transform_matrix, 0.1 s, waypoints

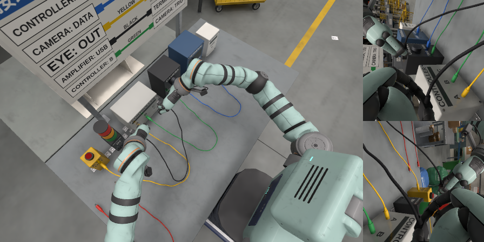R 623 -46 206, 57 8 -82, -13 99 0, 6, tips 15 25 90, 16 50 92, 6 38 53. L 622 99 203, 56 10 -82, -17 98 0, 6, tips 15 -25 90, 15 -50 92, 6 -38 52. Base. Camera 378 169 821, 22 -32 -92, -79 -61 2
right matrix: -0.810 -0.126 0.572 0.623 -0.100 0.992 0.077 -0.046 -0.578 0.005 -0.816 0.206; gripper: 0.006; thumb: 0.015 0.025 0.090; index: 0.016 0.050 0.092; middle: 0.006 0.038 0.053
left matrix: -0.807 -0.173 0.564 0.622 -0.141 0.985 0.100 0.099 -0.573 0.001 -0.820 0.203; gripper: 0.006; thumb: 0.015 -0.025 0.090; index: 0.015 -0.050 0.092; middle: 0.006 -0.038 0.052
base: 0.000 0.000 0.000

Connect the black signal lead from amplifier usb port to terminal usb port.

right matrix: -0.815 -0.102 0.571 0.628 -0.085 0.995 0.057 -0.180 -0.573 -0.002 -0.819 0.145; gripper: 0.000; thumb: 0.016 0.037 0.085; index: 0.017 0.039 0.085
left matrix: -0.817 -0.049 0.574 0.628 -0.038 0.999 0.030 0.006 -0.575 0.003 -0.818 0.144; gripper: 0.000; thumb: 0.015 -0.033 0.087; index: 0.016 -0.043 0.088; middle: 0.006 -0.037 0.053
base: 0.000 0.001 0.000
